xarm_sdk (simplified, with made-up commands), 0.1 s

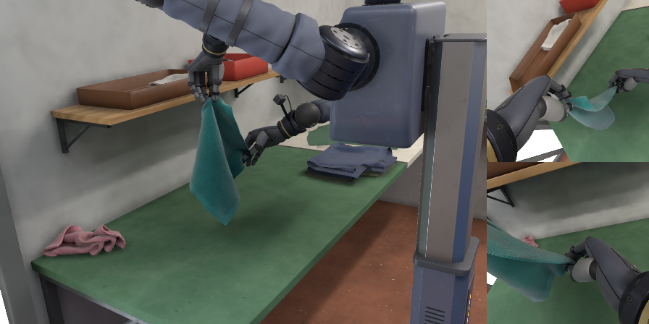R 462 -78 222, 27 69 -67, 93 -37 0, 0, tips 15 52 119, 23 57 125, 4 57 125, -13 51 122, -28 53 109. L 472 38 423, 0 0 -100, -89 45 0, 0, tips 17 -46 121, 22 -60 127, 5 -59 127, -13 -50 122, -28 -52 110. Base. Camera -252 993 647, 53 -79 -32, -84 -54 -5
right.set_servo_cartesian([462.4, -78.5, 222.3, 179.8, -48.1, 68.7])
right.set_gripper_position(0)
right.move_thumb(15.2, 51.5, 119.3)
right.move_index(23.0, 57.4, 125.0)
right.move_middle(4.5, 57.2, 125.2)
right.move_ring(-12.8, 51.4, 121.9)
right.move_little(-27.9, 53.3, 109.0)
left.set_servo_cartesian([471.9, 38.5, 423.2, -179.8, 0.2, -116.5])
left.set_gripper_position(0)
left.move_thumb(17.4, -46.3, 120.9)
left.move_index(22.0, -59.8, 126.8)
left.move_middle(5.0, -59.5, 126.6)
left.move_ring(-12.6, -50.2, 122.0)
left.move_little(-27.9, -51.6, 109.5)
base.move(0.0, 0.0, 0.0)

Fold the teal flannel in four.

right.set_servo_cartesian([462.2, -78.4, 222.2, 179.8, -48.1, 68.8])
right.move_thumb(21.0, 78.1, 100.8)
right.move_index(19.9, 35.4, 114.4)
right.move_middle(4.3, 44.3, 119.0)
right.move_ring(-12.8, 51.4, 122.0)
right.move_little(-27.8, 54.2, 109.0)
left.set_servo_cartesian([471.9, 38.5, 423.3, -179.8, 0.2, -116.5])
left.move_thumb(21.4, -79.2, 99.8)
left.move_index(19.0, -31.1, 113.5)
left.move_middle(4.9, -44.1, 118.9)
left.move_ring(-12.6, -50.5, 122.0)
base.move(0.1, 0.0, 0.0)
